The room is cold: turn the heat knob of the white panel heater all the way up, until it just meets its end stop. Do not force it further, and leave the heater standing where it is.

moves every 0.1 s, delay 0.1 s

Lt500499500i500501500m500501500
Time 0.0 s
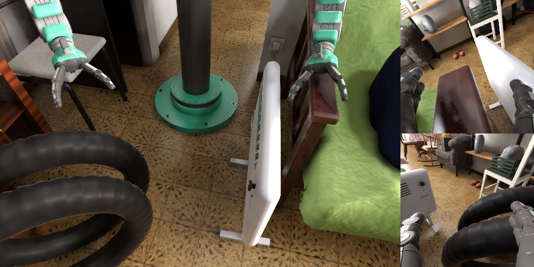C551 R415625390548538421417489445126t500425646i512574647m488574647e367542471 L584635398475537411418541540126t500575645i512426647m488426647e589547459

L497497498500500498500t500494500i500506500m500506500
L491493496499500496500t500488500i500512500m500512500
L482489493499499492500t500488500i500512500m500512500
L473486491499499489500t500490500i500511500m500511500
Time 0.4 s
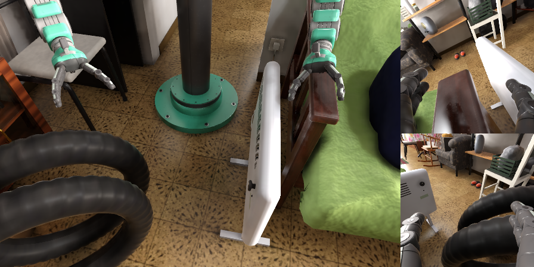C551 R415625390548538421417489445126t500425646i512574647m488574647e367542471 L582633396476538410420544540114t500566646i512435647m488435647e585546458

L465485488499499486500t500493500i500511500m500511500e433486489
L460485484498498484500t500495500i500511500m500511500e425488491
L457487482497498483500t500495500i500511500m500511500e425490493
L454491481498498482500t500494500i500511500m500511500e426493495
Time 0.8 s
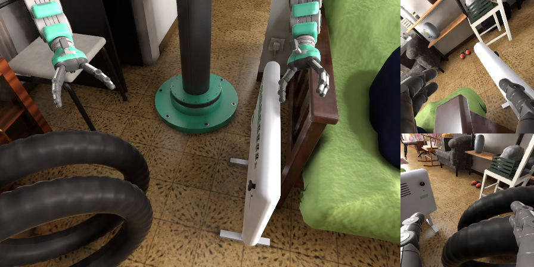C551 R416625390548538421417489445126t500425646i512574647m488574647e367542471 L567627390486539409430561537092t500557646i512448647m488448647e560540453

L453495479498498481500t500493500i500511500m500511500e427498497
L452500478497498481500t500492500i500512500m500512500e429504500
L453506478498498481500t500491500i500511500m500511500e433511501
L455510477498498481500t500491500i500505500m500505500
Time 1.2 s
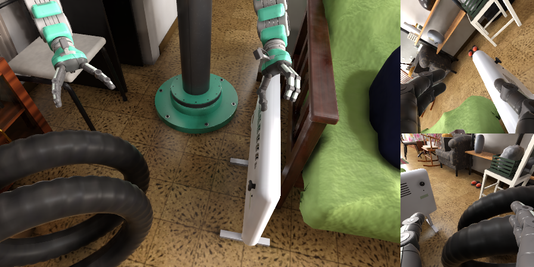C551 R415625390548538421417489445126t500425646i512574647m488574647e367542471 L547626381498538408449579534070t500549646i512461647m488461647e530539451

L456514476497498481500t500491500i500504500m500504500
L458520477498498482500t500491500
L460525477498498482500t500498499i500503499m500503499
L465530477498498482500t500489498i500510498m500510498
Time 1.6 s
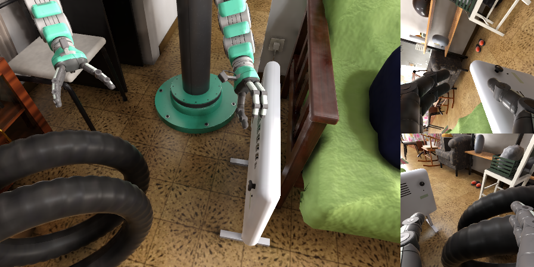C551 R415625390548538421417489445126t500425646i512574647m488574647e367542471 L530632370511534406471591529055t500538646i512466647m488466647e508548451

L470535477498498482500t500496500i500501500m500501500
L476538478498499482500t500492499i500504500m500504500
L482539479498500483500t500501501i500495501m500495501
L491540480498500483500
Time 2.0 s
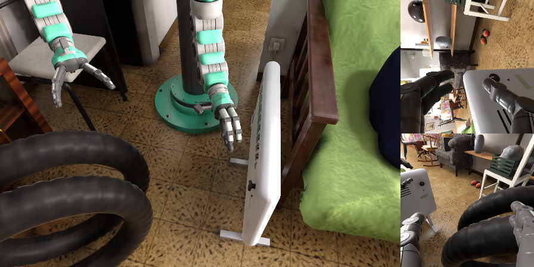C551 R415625390548538421417489445126t500425646i512574647m488574647e367542471 L518647360522527406496596527043t500532645i512471646m488471646e501565445

L497541482498500484500
L504540486498500485500
L508536489497500486500
L510528491497500488500
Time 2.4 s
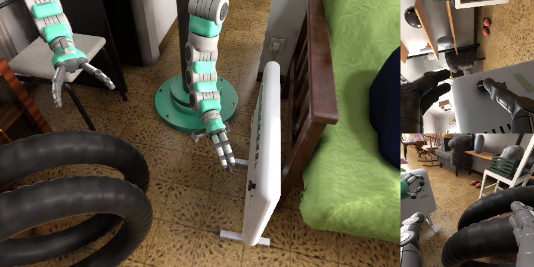C551 R415625390548538421417489445126t500425646i512574647m488574647e367542471 L517663353529519406517595524049t500534646i512467647m488467647e503589441

L510521494499500491500
L506511498
L503503499
hold
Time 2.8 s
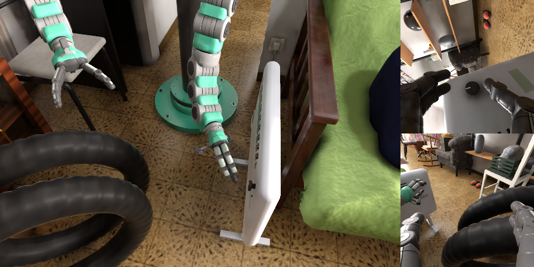C551 R415625390548538421417489445126t500425646i512574647m488574647e367542471 L520671351531514406527593523050t500534646i512467647m488467647e506603442

L501500499499500500500
L501500499
L505501495499501501500
L509503490499503503500
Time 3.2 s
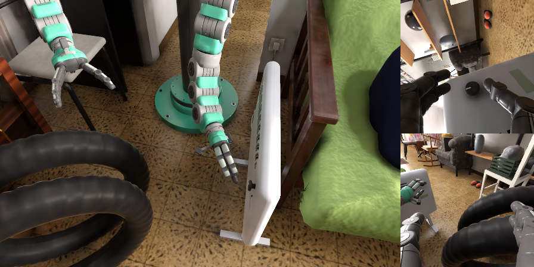C551 R415625390548538421417489445126t500425646i512574647m488574647e367542471 L521671350530514406527594522050t500534646i512467647m488467647e506604442

L512504489499503504500
L514504490500502503500t500496500i500503500m500503500
L515504492500502502500t500497500i500502500m500502500
L514504494t500494498i500504499m500504499
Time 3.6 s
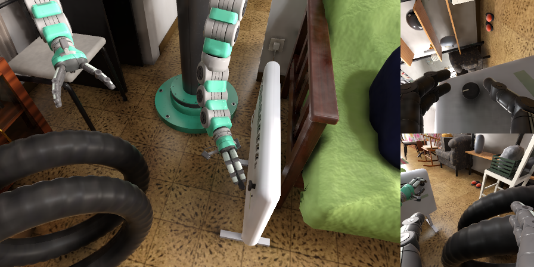C551 R415625390548538421417489445126t500425646i512574647m488574647e367543471 L526672345527514405524595520047t500532646i512468647m488468647e513606439

L512502497500501501500t500495500i500504500m500504500
L508501498t500491500i500509500m500509500
L504501499t500491500i500511500m500511500
Lt500498500i500502500m500502500
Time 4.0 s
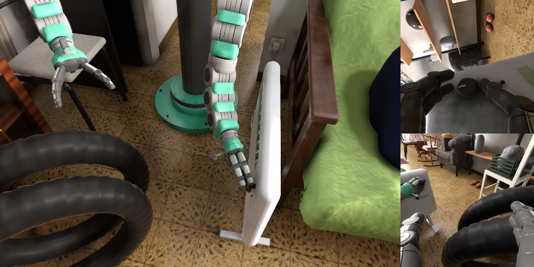C551 R415625390548538421417489445126t500425646i512574647m488574647e367543471 L531673344526514404523595520033t500525646i512474647m488474647e519607438

L501500501t500495498i500504499m500504499
Lm500502499
L500500500i500502499
L500499500501500500500t500498500i500499500m500500499
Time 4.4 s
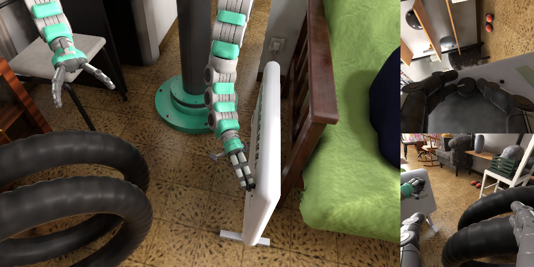C551 R415625390548538421417489445126t500425646i512574647m488574647e367543471 L531673344526514404523595520026t500522645i512479646m488478646e519607438

L500499500505500499500t500499500
L500499500510500497500m500500501
L500497499514500495500t500498499i500500501m500502500
L500496498517500495500i500501500
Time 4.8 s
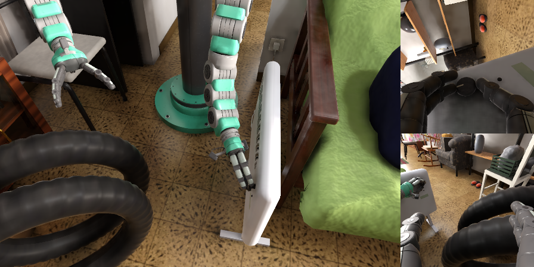C551 R415625390548538421417489445126t500425646i512574647m488574647e367543471 L531673344526522406526592529027t500522645i512478646m488476646e518602437

L500497498519500495500t500497500
L500497498520500495500t500496499i500502499
L500497499521500495500m500503500
L500498499521500495500t500495499i500502500
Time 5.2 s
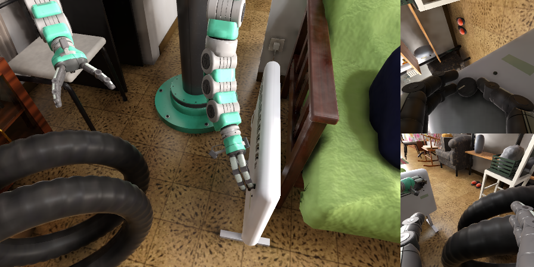C551 R415625390548538421417489445126t500425646i512574647m488574647e367543471 L531673344528544415532579552026t500522645i512479646m488478646e515587433

L500497499519501495500t500495499m500504499
L500497499517501496500i500501500m500505499
L501497499515500496500i500501500
L500498499513500496500t500494499i500502500m500505499
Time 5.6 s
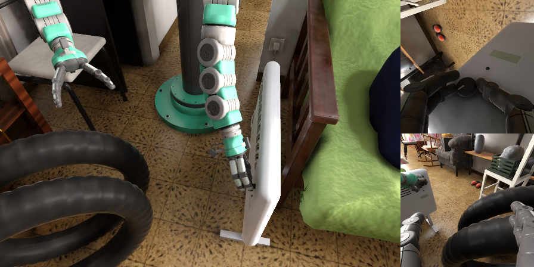C551 R415625390548538421417489445126t500425646i512574647m488574647e367542471 L531673344531563429538560570025t500522645i512481646m488478646e511577430

L501498498513501497500t500493498
L502498498513501497500
R500500500 L502498499514501496500
L501499498514501496500
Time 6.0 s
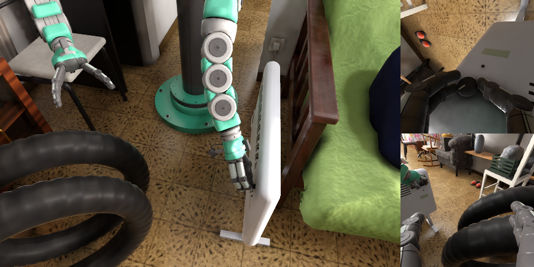C551 R415625390548538421417489445126t500425646i512574647m488574647e367542471 L531672344534574442541544580024t500522646i512482646m488479646e512574426

L501499498514501496500
R500500500 L500499498514502497500
L499500499510502498500
L500500500505501499500
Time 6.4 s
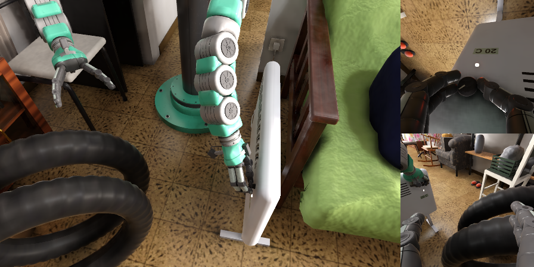C551 R416625390548538421417489445126t500425646i512574647m488574647e367542471 L531672343536583458544525586024t500522646i512483646m488479646e516576423

hold
L500500500
Lt500493498
Lt500497499m500502500
Lt500501500m500499500
Li500499500
